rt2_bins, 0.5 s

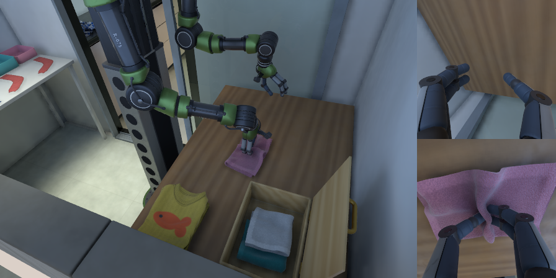R 400 -3 22, 0 -1 -100, 0 -100 1, 0, tips 0 -8 142, 12 9 144, -12 10 144. L 413 274 138, 50 0 -87, -81 34 -47, 60, tips 0 39 145, 12 -38 146, -12 -38 147. Base. Camera 659 -713 813, -39 61 -69, 87 48 -7

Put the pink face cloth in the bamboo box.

0 129 127 150 128 128 130 255 128 128 128 128 128 128 128 128 128 128 128 128 128 128 128 133 128 128 128 128 128 128 128 128 128 128 128 128
